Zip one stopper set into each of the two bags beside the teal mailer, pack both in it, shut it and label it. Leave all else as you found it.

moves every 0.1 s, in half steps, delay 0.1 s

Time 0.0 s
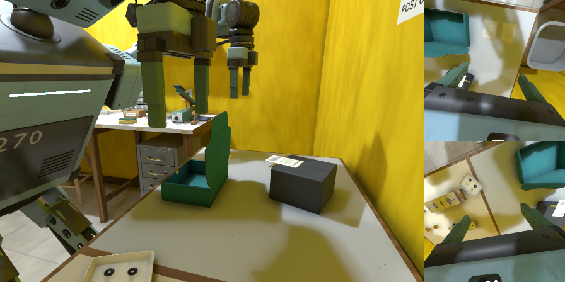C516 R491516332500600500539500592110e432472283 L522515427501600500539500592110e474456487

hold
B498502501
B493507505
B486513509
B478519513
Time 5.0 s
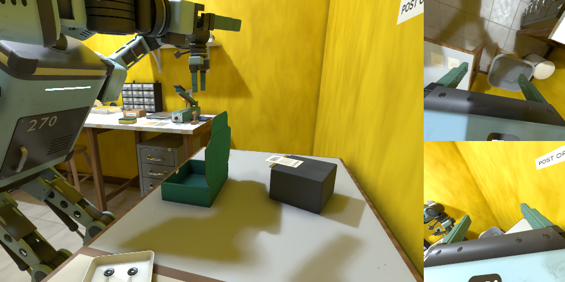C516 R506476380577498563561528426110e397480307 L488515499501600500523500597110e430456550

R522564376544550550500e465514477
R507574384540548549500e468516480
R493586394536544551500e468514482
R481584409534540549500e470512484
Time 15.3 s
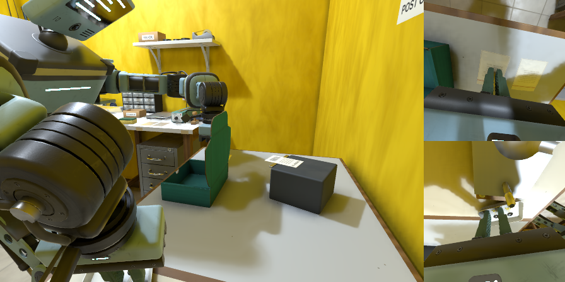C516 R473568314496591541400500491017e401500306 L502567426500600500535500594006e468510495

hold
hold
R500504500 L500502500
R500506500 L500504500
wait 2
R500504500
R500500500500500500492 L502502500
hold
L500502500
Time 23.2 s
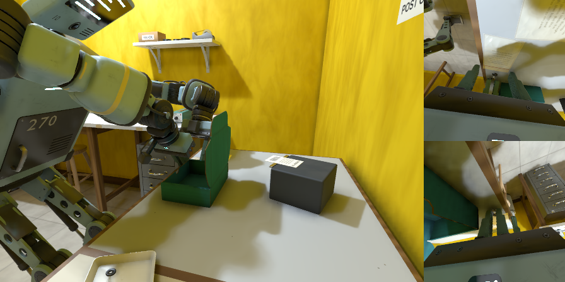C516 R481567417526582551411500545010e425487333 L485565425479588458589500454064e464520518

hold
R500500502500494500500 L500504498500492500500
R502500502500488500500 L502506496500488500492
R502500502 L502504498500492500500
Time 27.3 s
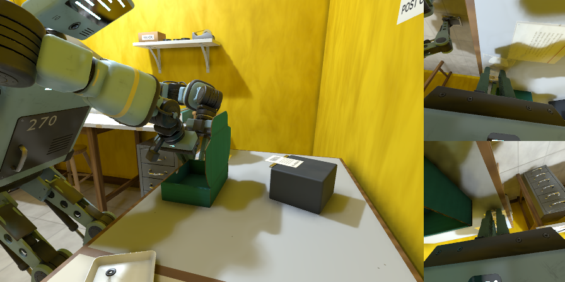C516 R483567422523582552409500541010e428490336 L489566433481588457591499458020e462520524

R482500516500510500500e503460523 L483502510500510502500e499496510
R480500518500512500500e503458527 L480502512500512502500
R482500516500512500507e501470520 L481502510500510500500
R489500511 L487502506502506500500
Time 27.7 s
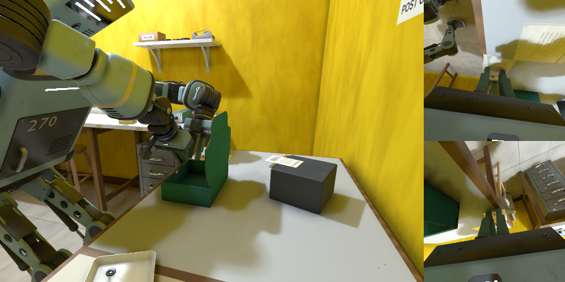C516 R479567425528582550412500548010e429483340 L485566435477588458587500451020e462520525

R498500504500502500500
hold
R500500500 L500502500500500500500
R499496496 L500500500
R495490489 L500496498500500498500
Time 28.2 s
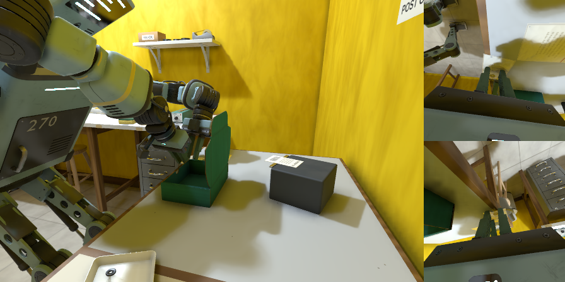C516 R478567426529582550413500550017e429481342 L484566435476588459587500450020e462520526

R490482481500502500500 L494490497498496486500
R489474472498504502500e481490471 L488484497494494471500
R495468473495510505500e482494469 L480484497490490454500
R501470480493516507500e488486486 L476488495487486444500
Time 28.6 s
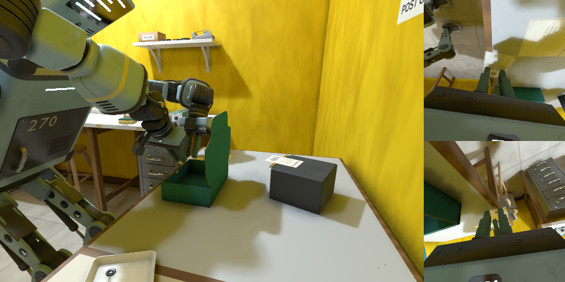C516 R476564422529582549414500551017e426479338 L483564435488589457587489452020e461519530

R504474484491518509500e493476505 L476492495487486444500e483492538
R506478487491518509500e497480508 L478498495489488446500e487506525
R508476487493518509500e498492502 L482500496489488446500e488526513
R508476487493518507500e498492502 L484504496488488448500
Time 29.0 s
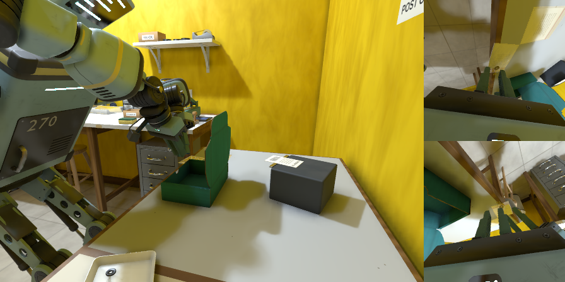C516 R477558418529587540422498562017e424476337 L478562434529582450578450463020e457518538

R508478487493518507500e497486506 L488508497488488448500
R505478489493518509500 L493510495488488448500
R505480489491518509500 L492512497488488448500
R506476487491518509500 L494512497488488448500
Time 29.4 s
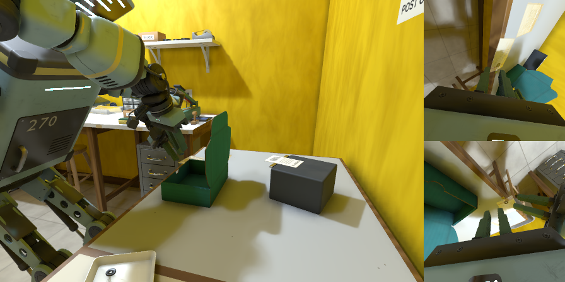C516 R478552415529591531431497573017e424473338 L475564433562559448556421476020e454529538

R506472487491520509500e501496506 L498512498488488448500
R506472485491522511500e503500506 L505510495491490461500
R506474483491522511500 L513504490495494477500
R506474487491518509500 L517500490
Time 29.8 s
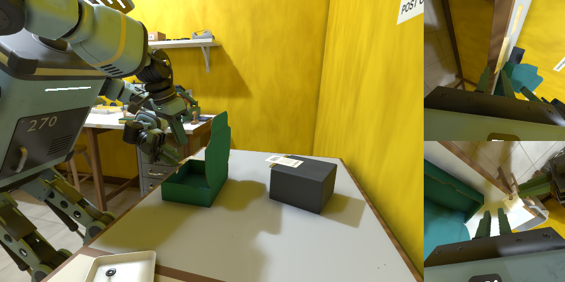C516 R480547412526595520443498582017e424471340 L474567432582530451526405486020e449544534

R503482490493514507500 L515500492500500498480
R503488494498508504500 L511500493e507492495
Le506492497
hold
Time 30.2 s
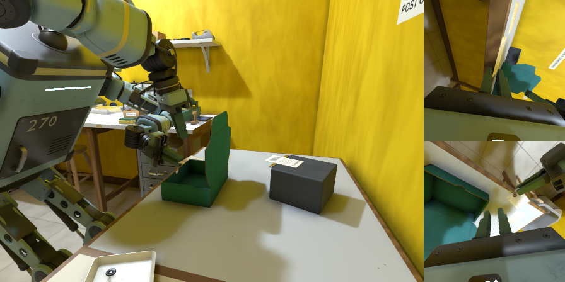C516 R481542410523597513453499588017e424468343 L477567430583526451523403487003e450544532

hold
L502494500494500501500
L502488500485498506500
R500500500498502500500 L500478500472496513500
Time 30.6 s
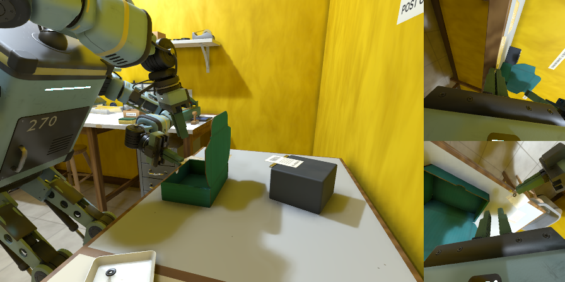C516 R481542410523597513453499588017e424468343 L478567430583526451523403489001e450544532

R502500500498504500505 L500466498459494519500
R505498505500510502500 L504458499449494522500e488504517
R507496509501520506500 L506458499445492523500e488506517
R510494515501532508500e517512522 L506458499442492525500e484512512
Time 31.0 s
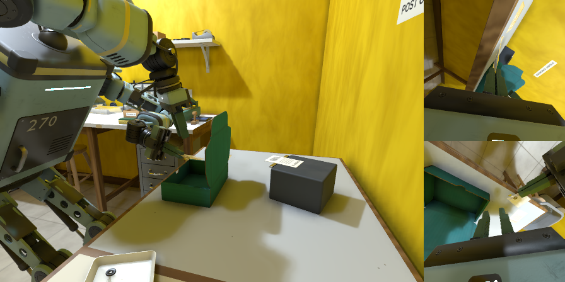C516 R481542410523597511456500590022e424468344 L478560430582521447535408518001e448545535

R514492518501540510500 L508460497442492527500
R516494520500544512500 L510464497442492525500
R515492522500544512500 L511468495442492525500
R515492522500546512500 L513474496444494525500e484522498
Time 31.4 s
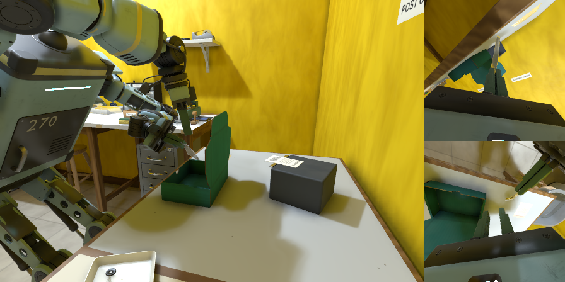C516 R484541414517598506484497599022e428469351 L480551430582513444549433556001e444549537

R516492520500546512500 L515478496444494525500e485522494
R516492520500544512500 L515482494444492525500e481530490
R515492522501544510500 L515488494447492523500e478534485
R515492522501544510500 L513494496455494519500e481528488
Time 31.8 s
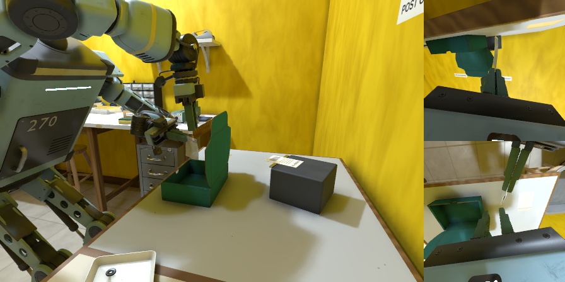C516 R487539419509600501519497598022e431470362 L483546429583505444555473579001e440555536

R514492520501542510500 L508496497468496514500
R512492516501534508500 L506498499483498508500
R509494511501524506500
R503498506501512504500
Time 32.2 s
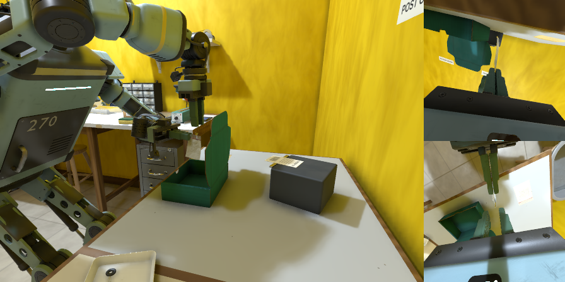C516 R490537423502600500548499588022e433472371 L485545428584500446554500584001e437559533

R502500502500504502500 L500500500500500500500
hold
R500500500
hold
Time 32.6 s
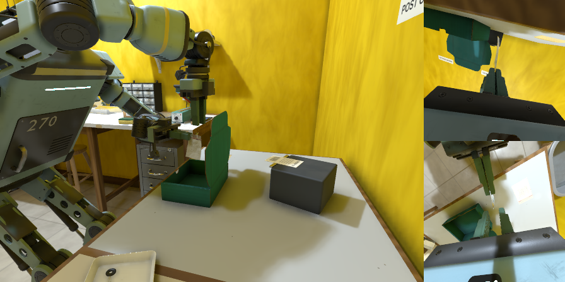C516 R491537424499600500553500585022e434473373 L485545428584500446554500584001e437559533

R496508501
R487520504500500498478
R487522504
R494510501500500500500
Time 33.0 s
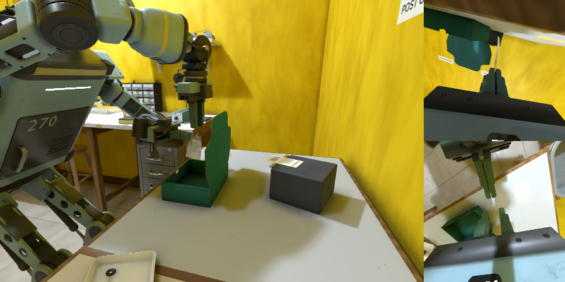C516 R489539424500600500553500585015e434473372 L485545428584500446554500584001e437559533

hold
hold
R500502500
R500508500e499498504
R500514500
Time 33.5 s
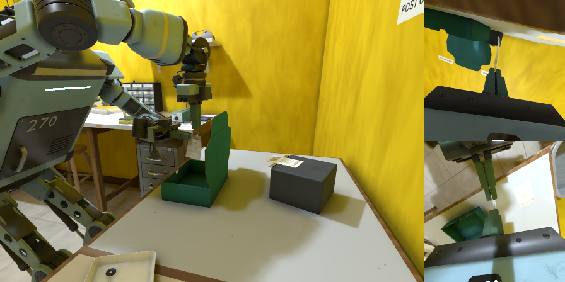C516 R489540424500600500553500585000e434474371 L485545428584500446554500584001e437559533

R500518500
R502518500
R502514500500500500518
R500500500
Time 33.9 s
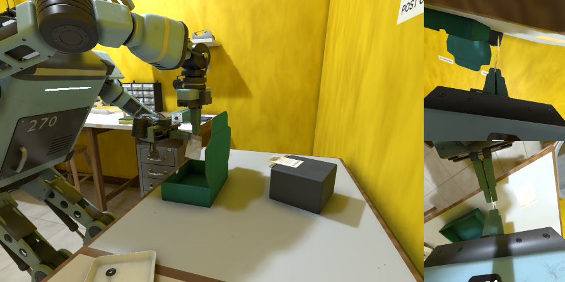C516 R489544424500600500553500585000e434475372 L485545428584500446554500584001e437559533

R502486498
R502476496
R502474498
R504482499
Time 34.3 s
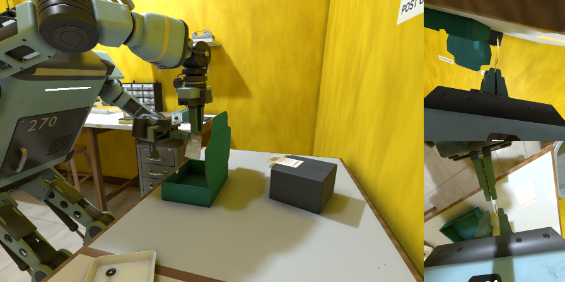C516 R489541424500600500553500585018e434474371 L485545428584500446554500584001e437559533

R502494500
R500500500
hold
R500500500500500500482
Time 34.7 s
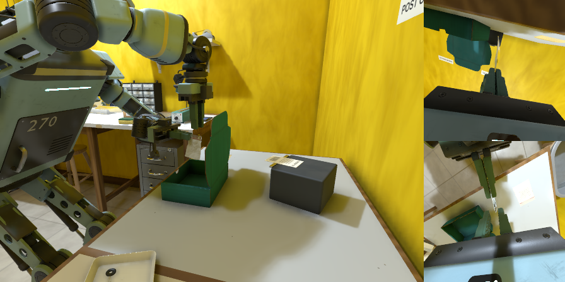C516 R490539424500600500553500585018e434474372 L485545428584500446554500584001e437559533

R506502497501500504500
R513506492507500509500
R522510487510500515500
R528514483512500520500
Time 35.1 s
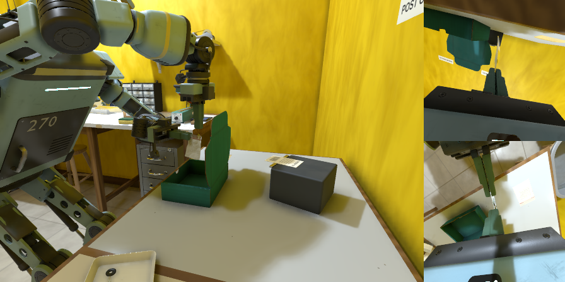C516 R491540423497600502553500585000e434476372 L485545428584500447553500584001e437559533

R522522489510500515500
R509532493505500509500
R502534498e503518504
R500534500500500500500e504510502
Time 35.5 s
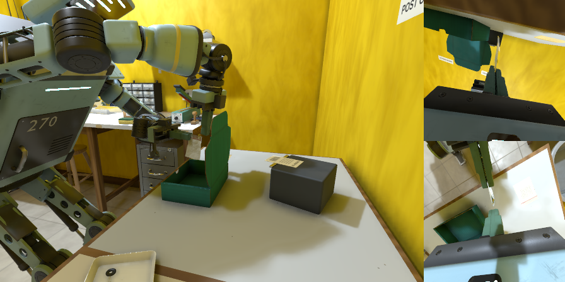C516 R495545421485599509553500585000e437485375 L485545428584500446554500584001e437559533

R498524502
R496512501
R496504503
R493500505
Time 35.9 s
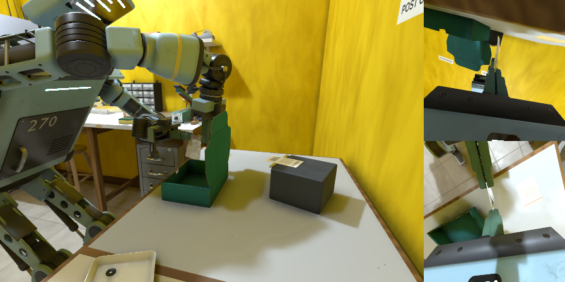C516 R495550421485598509553500585000e438487375 L485545428584500446554500584001e437559533

R493498505
R493500505
hold
hold
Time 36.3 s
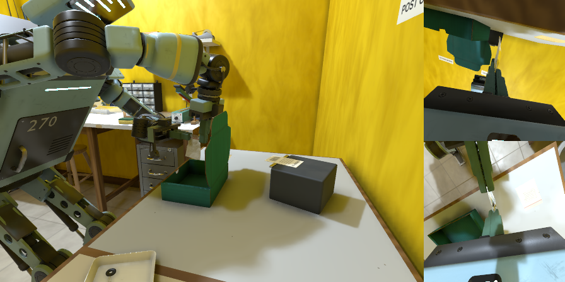C516 R493550422485599509553500585000e438486374 L485545428584500446554500584001e437559533

hold
R504498497
R509494495500500500516
R509482495
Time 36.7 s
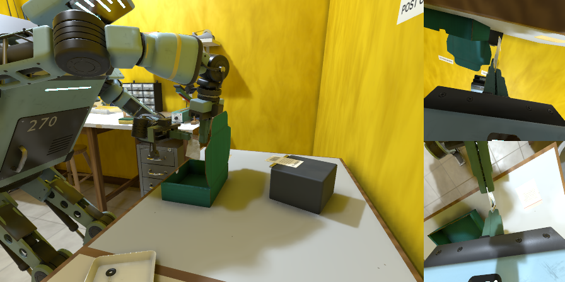C516 R494550422486599509553500585000e438486374 L485545428584500446554500584001e437559533

R504470497
R496468503498500498500
R487474510497500496500
R482486514495500491500
